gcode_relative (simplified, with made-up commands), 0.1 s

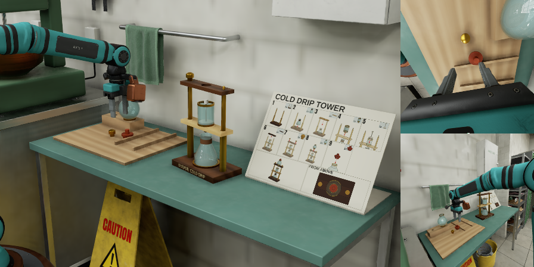R 654 106 902, 0 -1 -100, 96 26 0, 53. Camera -262 -1679 1466, 56 77 -31, 81 -59 0

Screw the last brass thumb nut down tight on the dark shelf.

G91 G1 X-1.9 Y11.2 Z-10.2 A0.1 B-0.1 C2.4 S53.4
